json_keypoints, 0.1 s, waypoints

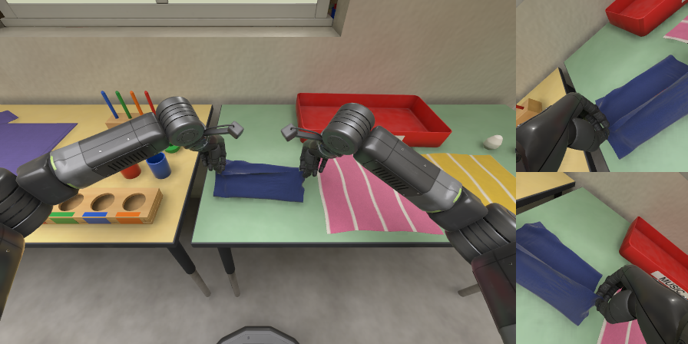R 532 -131 80, -14 9 -99, 99 -2 -14, 0, tips 15 45 122, 21 56 125, 4 55 124, -13 52 122, -27 54 109. L 553 110 78, -15 -5 -99, -98 11 14, 0, tips 15 -43 123, 21 -55 125, 4 -53 124, -12 -50 121, -28 -52 110. Base. Head 0 40. Camera 141 0 513, 68 0 -74, 0 -100 0
{"right": {"points": [548.3, -141.9, 197.9, 522.0, -131.1, 80.9, 541.8, -131.4, 78.1], "thumb": [14.9, 44.8, 121.7], "index": [20.9, 56.2, 124.8], "middle": [4.0, 54.8, 124.2], "ring": [-12.5, 52.2, 121.7], "little": [-27.1, 54.2, 109.1]}, "left": {"points": [570.6, 116.7, 196.1, 543.3, 111.3, 79.0, 563.0, 109.0, 76.2], "thumb": [15.2, -42.6, 122.7], "index": [21.0, -55.0, 125.1], "middle": [3.8, -53.1, 124.5], "ring": [-12.3, -49.8, 121.4], "little": [-27.7, -52.0, 109.6]}, "base": [0.0, 0.0, 0.000], "head": [0.001, 0.698]}

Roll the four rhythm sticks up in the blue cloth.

{"right": {"points": [559.4, -141.4, 193.8, 534.5, -131.1, 76.4, 554.4, -131.1, 73.9], "thumb": [16.0, 50.0, 119.8], "index": [20.2, 51.3, 123.4], "middle": [4.0, 54.4, 124.0], "ring": [-12.5, 53.0, 121.7], "little": [-27.9, 55.1, 109.1]}, "left": {"points": [577.2, 116.5, 189.7, 551.5, 111.2, 72.2, 571.3, 109.0, 69.7], "thumb": [16.1, -50.5, 119.8], "index": [20.5, -49.3, 122.9], "middle": [4.0, -52.3, 124.2], "ring": [-12.3, -49.7, 121.4], "little": [-27.0, -53.7, 109.6]}, "base": [0.0, 0.4, 0.000], "head": [0.013, 0.698]}
